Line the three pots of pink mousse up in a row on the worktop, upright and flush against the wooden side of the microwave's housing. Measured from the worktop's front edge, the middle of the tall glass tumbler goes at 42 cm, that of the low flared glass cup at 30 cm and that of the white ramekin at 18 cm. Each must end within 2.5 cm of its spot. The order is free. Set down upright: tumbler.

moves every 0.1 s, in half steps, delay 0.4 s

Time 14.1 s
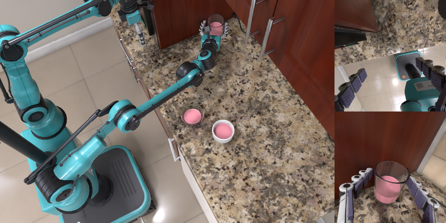C564 R526803502520526594598500479088e434767372 L442765464500600500543500410116e351697407

R494470478
R490448461
R487432444
R480424416496500499500
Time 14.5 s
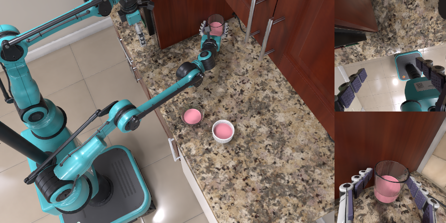C564 R526803502520526594598500479088e434767372 L442765464500600500543500410116e351697407

R474426387492498500504
R465442360487496502500
R458464343483494503509
R457486332481494504500
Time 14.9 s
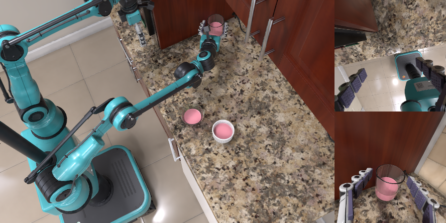C564 R524794495520527594598500479088e432751368 L442765464500600500543500410116e351697407

R455502328477494503505
R455512328474492505500
R455516328473492505505
R455518328473492505500
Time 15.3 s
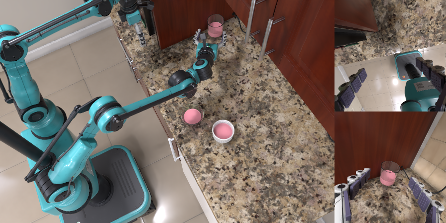C564 R518788472519534592598499481097e426729355 L442765464500600500543500410116e351697407

R455518328473492505505
R453518327473492505500
R455516328473492505506
R455518328473492505500
